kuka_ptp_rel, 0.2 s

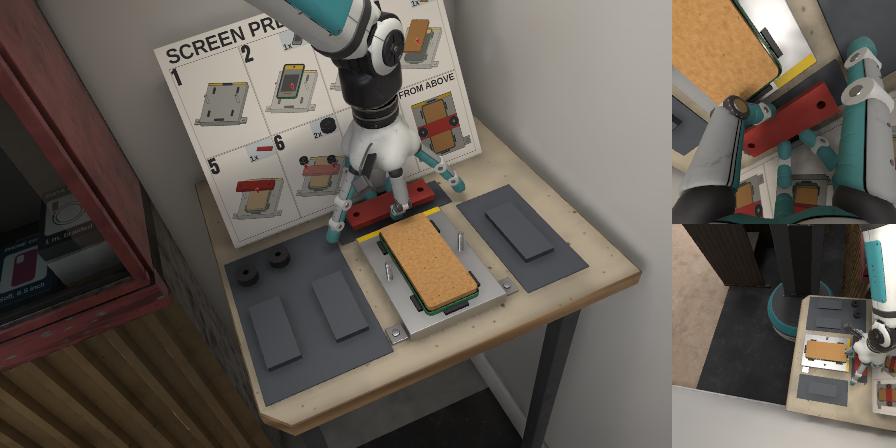R joints -31 69 69 0 42 -59, 612 337 26, 0 0 -100, 0 100 0, 40, tips 0 -29 146, 99 -32 140, 16 23 146, -16 23 146, -100 -32 139. Torso joints 858. Camera 423 -204 575, 13 69 -71, 92 -35 -17

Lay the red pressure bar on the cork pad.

PTP_REL {A1 0.02, A2 -2.22, A3 1.55, A4 0.00, A5 0.65, A6 -0.02}
GRIP(25.9)
SET_index({index_x -4.1, index_y 1.3, index_z 2.8})
SET_little({little_x 4.8, little_y 1.2, little_z 2.5})
